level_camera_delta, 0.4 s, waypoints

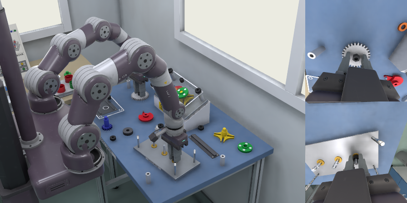R 41 962 1111, 0 100 1, 64 1 -77, 17. L -107 975 1618, 1 100 0, 60 0 -80, 36. Base. Camera 998, -2 54 84, 100 4 0

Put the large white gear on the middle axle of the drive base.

R500504500500500500484 L500500500500500500464 B499500500
